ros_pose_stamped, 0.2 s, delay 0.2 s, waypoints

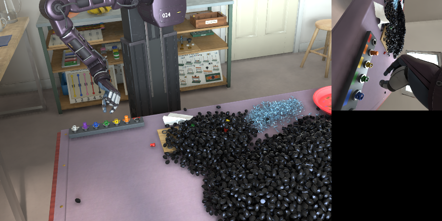R 265 -396 87, 43 -56 -71, 80 59 2, 6, tips 13 26 104, 13 52 105, 5 37 62, -8 34 55, -18 33 50. Base. Camera 1402 -781 733, -76 42 -49, 52 85 -7
pose: {position: {x: 0.2651, y: -0.3964, z: 0.0873}, orientation: {x: 0.420, y: 0.825, z: -0.163, w: 0.342}}
gripper: {position: 0.0060}
thumb: {thumb_x: 0.0125, thumb_y: 0.0259, thumb_z: 0.1041}
index: {index_x: 0.0130, index_y: 0.0523, index_z: 0.1052}
middle: {middle_x: 0.0053, middle_y: 0.0367, middle_z: 0.0619}
ring: {ring_x: -0.0081, ring_y: 0.0336, ring_z: 0.0550}
little: {little_x: -0.0176, little_y: 0.0331, little_z: 0.0496}
base: {forward: 0.0000, left: 0.0000, turn_left: 0.000}

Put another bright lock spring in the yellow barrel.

pose: {position: {x: 0.2990, y: -0.3621, z: 0.0950}, orientation: {x: 0.389, y: 0.861, z: -0.145, w: 0.295}}
gripper: {position: 0.0039}
thumb: {thumb_x: 0.0124, thumb_y: 0.0272, thumb_z: 0.1035}
index: {index_x: 0.0129, index_y: 0.0504, index_z: 0.1046}
middle: {middle_x: 0.0053, middle_y: 0.0367, middle_z: 0.0599}
ring: {ring_x: -0.0082, ring_y: 0.0341, ring_z: 0.0549}
little: {little_x: -0.0181, little_y: 0.0331, little_z: 0.0490}
base: {forward: 0.0002, left: 0.0000, turn_left: 0.000}
